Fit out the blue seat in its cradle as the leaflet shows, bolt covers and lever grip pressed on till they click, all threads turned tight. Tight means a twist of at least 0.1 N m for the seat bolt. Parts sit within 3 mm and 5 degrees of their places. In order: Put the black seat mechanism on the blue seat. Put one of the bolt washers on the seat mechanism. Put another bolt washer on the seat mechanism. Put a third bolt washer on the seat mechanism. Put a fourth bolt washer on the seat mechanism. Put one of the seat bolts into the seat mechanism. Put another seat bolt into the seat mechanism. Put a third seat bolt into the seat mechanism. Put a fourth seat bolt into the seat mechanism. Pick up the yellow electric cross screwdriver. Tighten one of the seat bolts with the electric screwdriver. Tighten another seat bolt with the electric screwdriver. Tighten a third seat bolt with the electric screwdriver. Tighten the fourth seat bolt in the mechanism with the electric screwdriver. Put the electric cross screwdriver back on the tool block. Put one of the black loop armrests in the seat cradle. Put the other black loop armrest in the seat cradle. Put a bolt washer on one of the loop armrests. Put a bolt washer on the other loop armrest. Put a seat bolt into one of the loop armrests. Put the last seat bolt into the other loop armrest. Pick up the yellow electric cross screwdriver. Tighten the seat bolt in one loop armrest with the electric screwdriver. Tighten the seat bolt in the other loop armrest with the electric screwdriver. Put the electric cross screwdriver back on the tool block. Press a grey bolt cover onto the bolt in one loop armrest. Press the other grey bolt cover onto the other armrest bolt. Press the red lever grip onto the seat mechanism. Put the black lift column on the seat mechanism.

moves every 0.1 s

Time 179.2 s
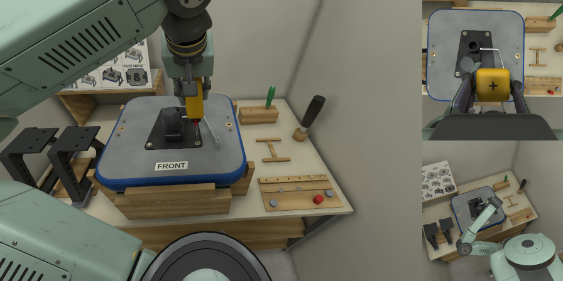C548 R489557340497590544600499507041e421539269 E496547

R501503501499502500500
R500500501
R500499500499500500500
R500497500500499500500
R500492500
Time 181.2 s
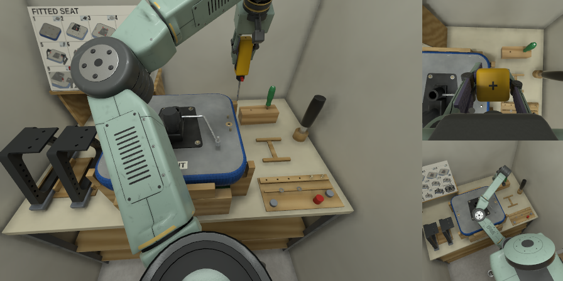C548 R527555393497590543600500508041e461535315 E496547

R529527541
R528529541
R527531538
R527532537
R527534537
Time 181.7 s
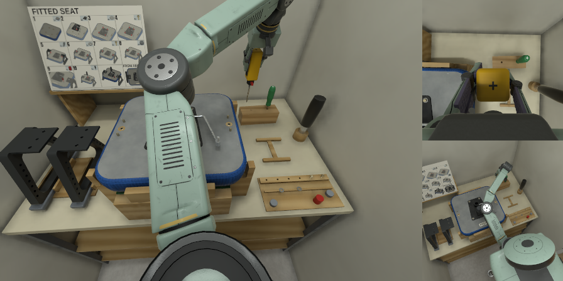C548 R540569411497590543600500507041e479543326 E496547

R525534536
R524534533
R521531529
R515522521
R509514513
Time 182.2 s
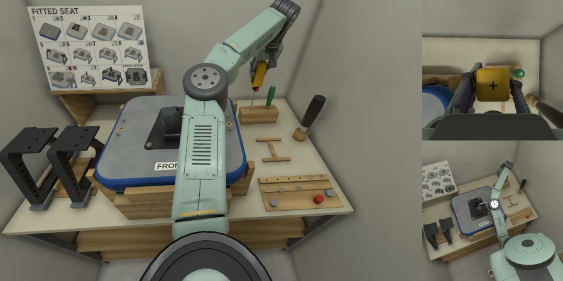C548 R551585427497590544600500507041e498552332 E496547

R504505506
hold
hold
hold
R500505500
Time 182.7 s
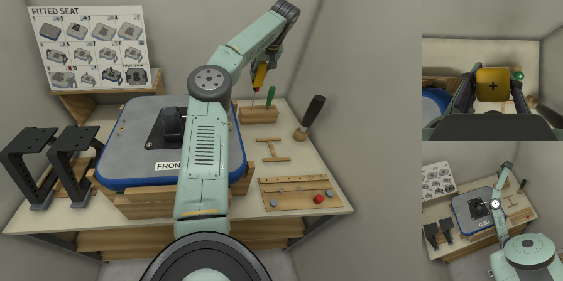C548 R552586428497590544600500507041e500553332 E496547

R499511500
R499515500
R499515500
R500514499
R500514500499500500500
